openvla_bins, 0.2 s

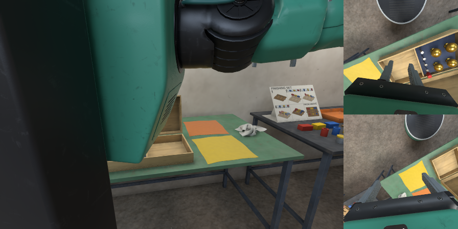R 350 -176 591, 2 95 30, -98 -4 19, 110. L -58 33 731, 5 92 39, -92 -11 38, 40. Base. Camera 494, -2 -95 -30

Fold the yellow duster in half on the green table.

127 128 128 128 128 128 255 128 128 128 128 128 128 93 132 80 141
